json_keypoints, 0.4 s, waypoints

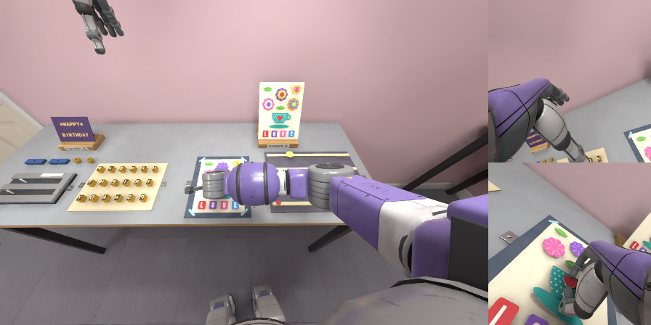R 437 14 8, 0 0 -100, 98 -20 0, 11, tips 17 28 106, 18 63 108, 6 44 67, -10 41 60. L 553 182 492, 0 0 -100, -100 0 0, 96, tips 15 12 123, 21 -106 124, 4 -106 125, -13 -107 122. Base. Head -11 52. Camera 87 -15 595, 61 -12 -78, -20 -98 0
{"right": {"points": [436.9, 13.5, 127.7, 421.9, 16.9, 7.7, 451.9, 10.8, 7.7], "thumb": [17.3, 27.7, 106.5], "index": [18.0, 63.0, 108.1], "middle": [6.3, 43.6, 66.8], "ring": [-10.0, 41.3, 59.6]}, "left": {"points": [552.4, 182.4, 611.6, 494.5, 182.1, 491.5, 610.5, 182.0, 491.7], "thumb": [15.1, 12.0, 123.1], "index": [21.1, -105.7, 124.2], "middle": [4.0, -106.2, 125.3], "ring": [-12.5, -106.9, 121.5]}, "base": [0.0, 0.0, 0.000], "head": [-0.198, 0.899]}

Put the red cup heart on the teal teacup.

{"right": {"points": [437.0, 13.2, 118.8, 423.9, 16.3, -1.2, 450.2, 10.9, -1.2], "thumb": [17.4, 28.8, 105.5], "index": [18.0, 59.2, 106.9], "middle": [6.3, 43.7, 66.7], "ring": [-10.0, 41.4, 59.5]}, "left": {"points": [552.3, 182.5, 611.7, 494.5, 182.2, 491.6, 610.5, 182.1, 491.8]}}
